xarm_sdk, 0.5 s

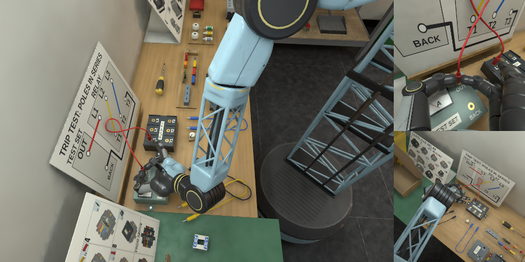R 723 -448 85, 17 -83 -52, -98 -20 -1, 5, tips 0 -17 158, 30 94 177, 0 11 161, -30 95 176. Camera 845 -87 872, -38 -37 -85, -70 71 1
arm.set_servo_cartesian([723.2, -448.0, 85.2, -179.0, -58.4, -79.4])
arm.set_gripper_position(28)
arm.move_thumb(0.0, -17.0, 158.5)
arm.move_index(30.3, 94.3, 176.6)
arm.move_middle(0.0, 11.2, 161.0)
arm.move_ring(-30.3, 94.9, 176.3)

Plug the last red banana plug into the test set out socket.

arm.set_servo_cartesian([723.3, -449.0, 91.9, -179.1, -58.4, -79.4])
arm.set_gripper_position(73)
arm.move_thumb(0.0, -20.5, 158.3)
arm.move_index(30.3, 103.3, 172.6)
arm.move_middle(0.0, 16.9, 161.0)
arm.move_ring(-30.3, 103.8, 172.3)
